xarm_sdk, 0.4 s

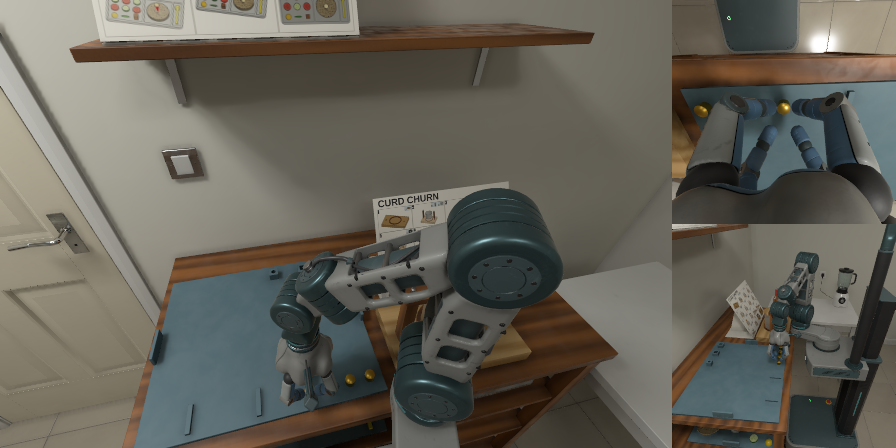R 320 134 67, 0 0 -100, 73 69 0, 35, tips 0 -27 157, 27 0 158, 0 27 157, -28 0 158. Base. Head -13 38. Camera 24 144 709, 77 -18 -62, -23 -97 0
arm.set_servo_cartesian([319.9, 134.3, 66.6, -180.0, 0.1, 133.5])
arm.set_gripper_position(188)
arm.move_thumb(0.0, -27.1, 157.1)
arm.move_index(27.4, 0.0, 157.5)
arm.move_middle(0.0, 27.3, 157.1)
arm.move_ring(-27.5, 0.0, 157.8)
base.move(0.0, 0.0, 0.0)
head.move(-13.1, 38.0)

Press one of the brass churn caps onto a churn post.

arm.set_servo_cartesian([319.5, 133.9, 62.8, -180.0, 0.0, 133.4])
arm.set_gripper_position(190)
arm.move_thumb(0.0, -27.9, 157.2)
arm.move_index(28.0, 0.0, 157.5)
arm.move_middle(0.0, 27.4, 157.1)
arm.move_ring(-28.3, 0.0, 157.8)
head.move(-12.9, 38.0)
